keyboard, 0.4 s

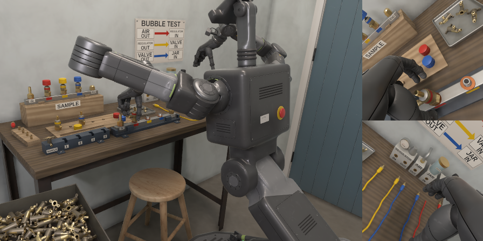R 126 245 1441, 0 100 0, -69 0 73, 96, tips 15 -12 123, 21 106 124, 4 106 125, -13 107 122, -28 104 102. L -178 414 1154, 0 100 0, 73 0 -69, 61, tips 15 -9 124, 24 -85 125, 6 -85 125, -10 -40 65, -22 -39 59. Base. Camera 479, 2 35 94, 100 -6 0

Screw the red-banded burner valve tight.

R> s1 L> a38 w19
